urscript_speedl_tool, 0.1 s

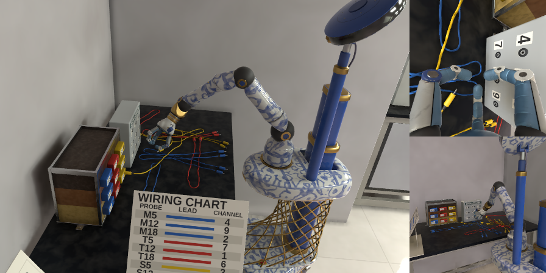R -183 924 1469, -56 72 -40, -80 -37 47, 25, tips 0 -21 133, 18 10 133, -18 11 133. Base. Camera 990, 4 50 86, 100 -7 0

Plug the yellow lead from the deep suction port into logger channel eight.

speedl(in_tool([-0.213, 0.041, -0.081, 0.67, -0.18, -0.52]), a=5)
rq_move(209)
set_thumb([0.000, 0.000, 0.000])
set_index([0.000, 0.000, 0.000])
set_middle([0.000, 0.000, 0.000])
set_base([0.000, 0.000, 0.00])
